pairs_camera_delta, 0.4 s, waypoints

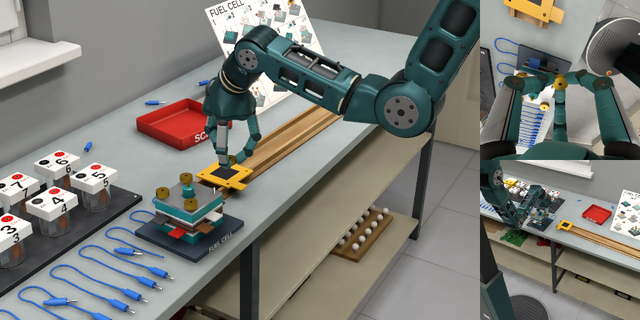R -20 -4 1282, 0 88 47, 70 34 -63, 17, tips 0 -17 150, 15 9 150, -14 8 150. Base. Camera 744, 0 -88 -48

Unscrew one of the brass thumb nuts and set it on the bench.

position x=+69 y=-36 z=+79 rotation rx=-0.1 ry=+24.5 rz=+12.5 grip=+28 thumb thumb_x=+0 thumb_y=+40 thumb_z=-32 index index_x=-45 index_y=-26 index_z=-50 middle middle_x=+45 middle_y=-26 middle_z=-51 | base forward=+0 left=+0 turn_left=+0.0
